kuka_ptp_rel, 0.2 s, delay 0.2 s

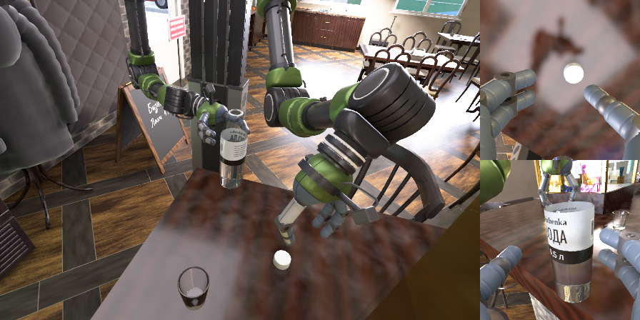R joints -50 -13 115 71 -35 22, 392 209 1213, 74 68 -2, 68 -74 0, 78, tips 0 -48 146, 12 47 147, -12 47 147. L joints 27 35 88 40 -107 119, 625 425 1201, 1 2 -100, 63 -77 -1, 48, tips 0 33 146, 12 -32 146, -12 -32 146. Torso joints 816. Camera 921 364 1546, -78 -17 -60, -27 96 8

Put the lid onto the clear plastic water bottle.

R: PTP_REL {A1 0.01, A2 0.05, A3 -0.05, A4 -0.01, A5 -0.01, A6 0.01}
R: GRIP(78.1)
L: PTP_REL {A1 0.18, A2 0.08, A3 -0.32, A4 0.45, A5 -0.15, A6 -0.28}
L: GRIP(48.1)
